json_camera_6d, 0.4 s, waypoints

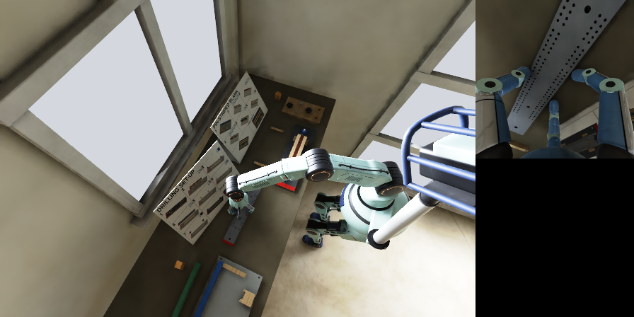R 18 248 1253, 13 51 85, -88 -33 33, 72, tips 0 -52 147, 35 18 146, -36 19 146. Base. Camera 1238, -3 -47 -88
{"arm": {"position": [0.018, 0.248, 1.253], "rotation": [-0.452, 0.795, -0.404, -0.883, -0.333, 0.332], "gripper": 0.072, "thumb": [0.000, -0.052, 0.147], "index": [0.035, 0.018, 0.146], "middle": [-0.036, 0.019, 0.146]}, "base": [0.000, 0.000, 0.000]}

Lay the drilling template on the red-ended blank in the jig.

{"arm": {"position": [0.022, 0.255, 1.265], "rotation": [-0.451, 0.797, -0.401, -0.878, -0.317, 0.359], "gripper": 0.002, "thumb": [0.000, -0.018, 0.138], "index": [-0.001, -0.001, 0.128], "middle": [0.002, -0.001, 0.128]}, "base": [0.000, 0.000, 0.000]}
